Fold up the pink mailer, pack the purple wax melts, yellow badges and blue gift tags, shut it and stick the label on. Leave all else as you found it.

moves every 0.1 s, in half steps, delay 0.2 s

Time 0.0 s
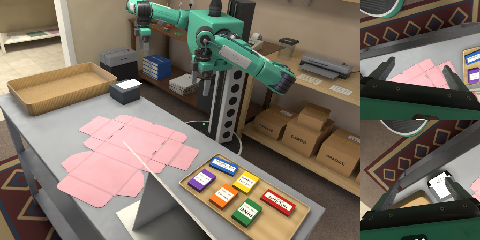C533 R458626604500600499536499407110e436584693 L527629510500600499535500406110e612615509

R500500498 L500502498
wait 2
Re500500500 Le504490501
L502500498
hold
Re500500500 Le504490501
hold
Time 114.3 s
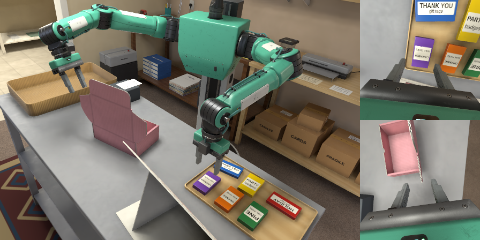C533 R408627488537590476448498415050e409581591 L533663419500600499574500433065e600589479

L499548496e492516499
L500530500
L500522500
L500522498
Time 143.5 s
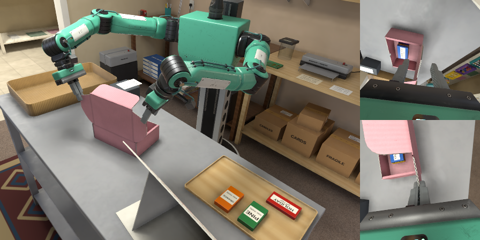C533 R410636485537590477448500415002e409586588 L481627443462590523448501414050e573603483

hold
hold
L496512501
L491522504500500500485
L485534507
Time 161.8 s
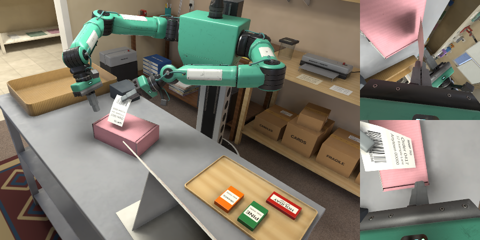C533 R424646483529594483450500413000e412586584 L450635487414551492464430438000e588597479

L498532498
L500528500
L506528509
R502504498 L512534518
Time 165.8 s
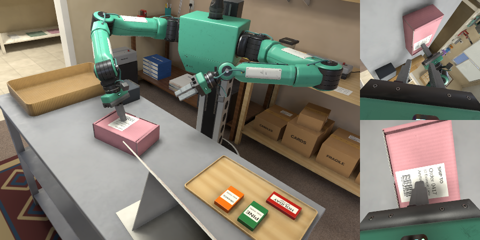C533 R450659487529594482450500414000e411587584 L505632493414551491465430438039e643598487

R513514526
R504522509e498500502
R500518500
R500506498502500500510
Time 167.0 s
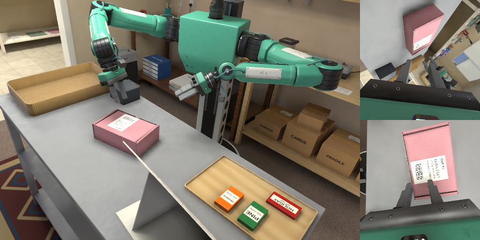C533 R445639497529594482449499414041e408578594 L505631493414551491465430438039e643598487

R425464532
R445474522
R471488509
hold
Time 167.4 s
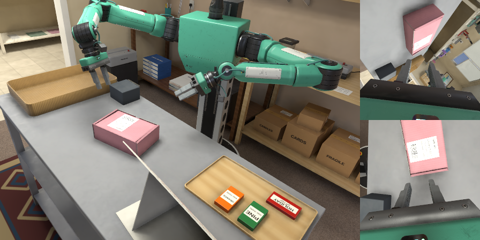C533 R427629505529594482449499414041e403576606 L505631493414551491465430438039e643598487

hold
R517516493502500500490
R536530487502500500470
R559544479
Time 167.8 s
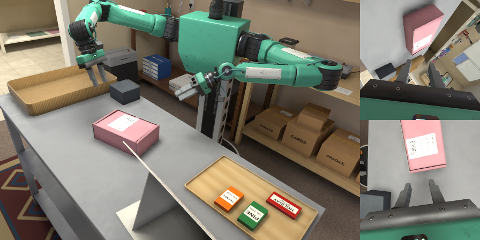C533 R426629506529594483449500414031e403576607 L505631493414551491465430438039e643598487

R576554474500500500490e512506467
R582560472e515506461
R580564471e517510458
R570570473e516518456
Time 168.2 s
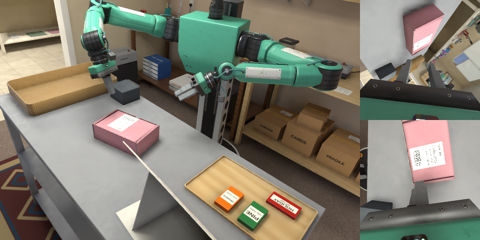C533 R439638501529594483450500414000e404578602 L505631493414551491465430438039e643598487

R559578477e515526459
R537572483e511526470
R517556491e505522483
R505542495e501518492
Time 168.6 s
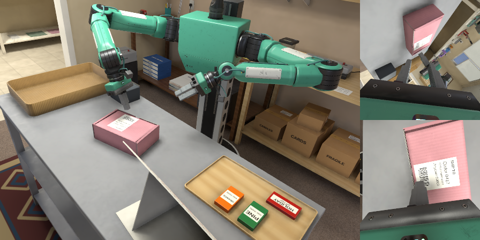C533 R454655496529594483450500414000e409583590 L505631493414551491465430438039e643598487

R500530498e499512496
R498516498
R498506498
R498486498
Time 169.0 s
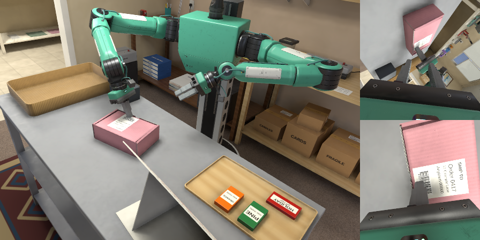C533 R455660496529594483450500414000e409585589 L505631493414551491465430438039e643598487

R496458499500500500510
R484422503500500500507
R470404512500500500517
R441416519e486466545
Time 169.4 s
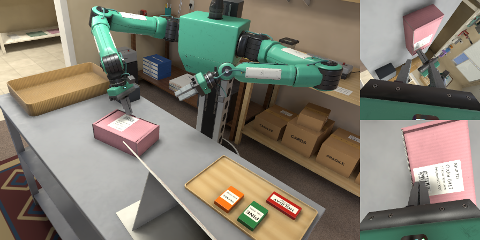C533 R454654495529594483450500414006e409584590 L505632493414551491465430438039e643598487

R415436526500498498516e481478552
R402446530
R402452530500500500507
R419462525
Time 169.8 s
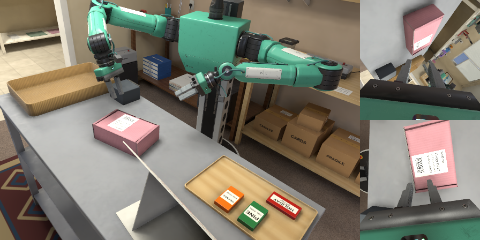C533 R440636501530594482450500413033e406577599 L505631493414551491465430438039e643598487

R442474519
R471488507
hold
hold
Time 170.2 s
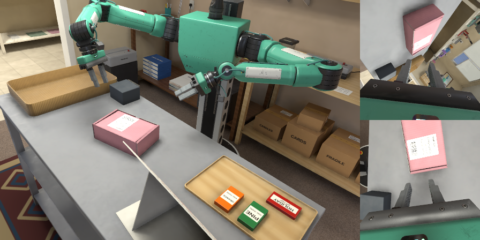C533 R425628506530594482450499414040e402576607 L505631493414551491465430438039e643598487

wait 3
R498504498
hold
hold
R498502500
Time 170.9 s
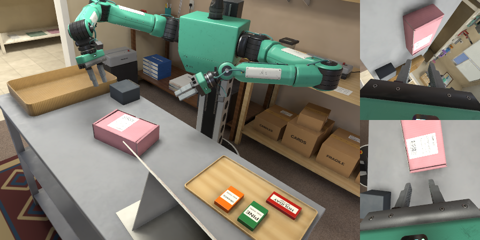C533 R424628506529594482450499413040e402576608 L505631493414551491465430438039e643598487

hold
hold
hold
hold
hold
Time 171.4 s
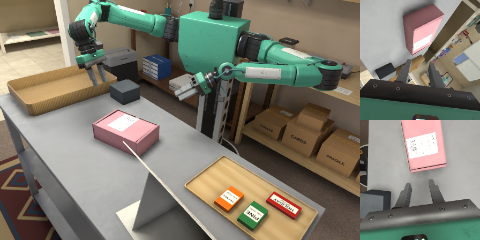C533 R424628506529594482450499414040e402576608 L505631493414551491465430438039e643598487

hold
hold
hold
hold
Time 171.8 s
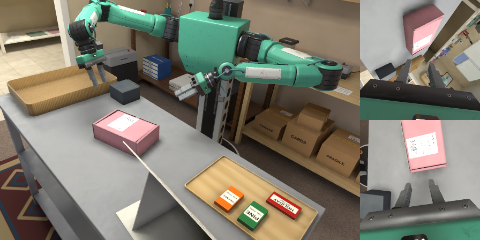C533 R424628506529594482450499414040e402576608 L505631493414551491465430438039e643598487

hold
hold
hold
hold
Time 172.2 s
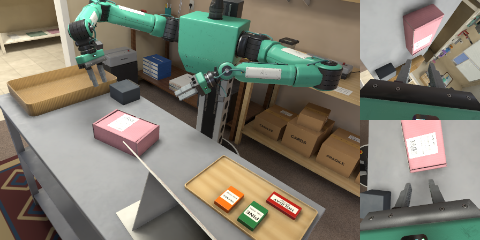C533 R424628506529594482450499414040e402576608 L505631493414551491465430438039e643598487

done
